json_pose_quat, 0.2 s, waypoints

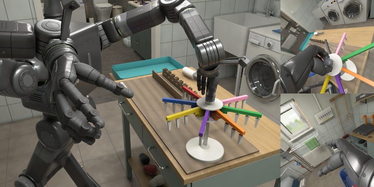R 422 -378 506, 91 4 -42, 8 -99 8, 96, tips 15 -12 123, 21 106 124, 4 106 125, -13 107 122, -28 104 102. L 488 174 261, 0 0 -100, 14 -99 0, 27, tips 16 -26 125, 21 -69 125, 4 -68 125, -13 -64 121, -28 -67 110. Base. Camera 617 -690 724, -38 80 -47, 91 41 -3
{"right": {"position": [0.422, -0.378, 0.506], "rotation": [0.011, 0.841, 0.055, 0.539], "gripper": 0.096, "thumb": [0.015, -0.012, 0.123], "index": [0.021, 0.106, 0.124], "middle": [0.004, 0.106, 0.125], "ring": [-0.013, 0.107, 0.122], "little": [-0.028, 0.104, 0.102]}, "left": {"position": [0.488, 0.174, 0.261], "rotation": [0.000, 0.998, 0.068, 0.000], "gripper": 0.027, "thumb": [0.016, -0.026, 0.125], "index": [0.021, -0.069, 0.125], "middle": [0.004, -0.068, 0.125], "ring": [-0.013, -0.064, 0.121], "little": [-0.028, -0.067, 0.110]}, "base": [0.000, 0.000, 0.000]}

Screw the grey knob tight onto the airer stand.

{"right": {"position": [0.422, -0.379, 0.506], "rotation": [0.010, 0.840, 0.054, 0.539]}, "left": {"rotation": [-0.001, 0.991, -0.133, -0.001], "gripper": 0.012, "thumb": [0.016, -0.035, 0.123], "index": [0.021, -0.065, 0.124], "middle": [0.004, -0.066, 0.125], "ring": [-0.013, -0.063, 0.121], "little": [-0.027, -0.066, 0.110]}}
